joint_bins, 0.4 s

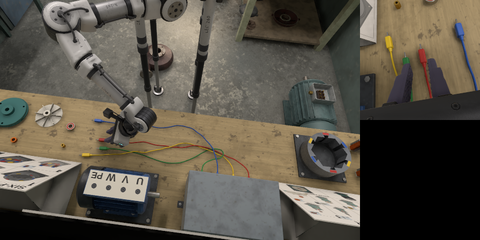R joints 55 101 -118 118 66 -98 -28, 661 -171 63, 3 -68 -74, -100 -4 0, 25. Torso joints 674. Camera 966 106 854, -46 -2 -89, -12 99 4

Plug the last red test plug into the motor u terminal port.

135 121 114 121 110 140 122 57 128
